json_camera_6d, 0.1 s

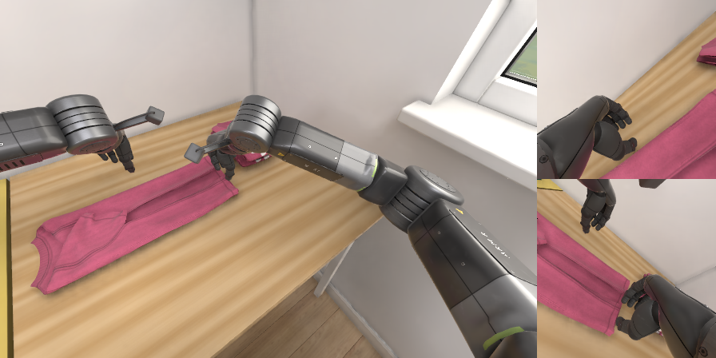R -109 -21 569, -7 64 76, -60 -64 49, 26, tips 15 26 124, 21 67 125, 4 68 125, -13 68 122, -28 70 109. L -335 -42 562, -9 61 79, 51 71 -49, 26, tips 15 -27 124, 21 -67 126, 4 -67 125, -13 -68 122, -28 -70 109. Base. Camera 480, 3 -68 -73
{"right": {"position": [-0.109, -0.021, 0.569], "rotation": [-0.798, 0.423, -0.429, -0.598, -0.638, 0.485], "gripper": 0.026, "thumb": [0.015, 0.026, 0.124], "index": [0.021, 0.067, 0.125], "middle": [0.004, 0.068, 0.125], "ring": [-0.013, 0.068, 0.122], "little": [-0.028, 0.070, 0.109]}, "left": {"position": [-0.335, -0.042, 0.562], "rotation": [0.857, -0.354, 0.374, 0.506, 0.712, -0.487], "gripper": 0.026, "thumb": [0.015, -0.027, 0.124], "index": [0.021, -0.067, 0.126], "middle": [0.004, -0.067, 0.125], "ring": [-0.013, -0.068, 0.122], "little": [-0.028, -0.070, 0.109]}, "base": [0.000, 0.000, 0.000]}

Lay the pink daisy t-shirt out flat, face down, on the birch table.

{"right": {"position": [-0.104, -0.015, 0.570], "rotation": [-0.798, 0.424, -0.428, -0.598, -0.647, 0.474], "gripper": 0.026, "thumb": [0.015, 0.026, 0.124], "index": [0.021, 0.067, 0.125], "middle": [0.004, 0.068, 0.125], "ring": [-0.013, 0.068, 0.122], "little": [-0.027, 0.070, 0.109]}, "left": {"position": [-0.303, -0.056, 0.578], "rotation": [0.879, -0.327, 0.347, 0.474, 0.671, -0.570], "gripper": 0.026, "thumb": [0.015, -0.026, 0.124], "index": [0.021, -0.068, 0.126], "middle": [0.004, -0.067, 0.125], "ring": [-0.013, -0.068, 0.122], "little": [-0.028, -0.070, 0.109]}, "base": [0.000, 0.000, 0.000]}
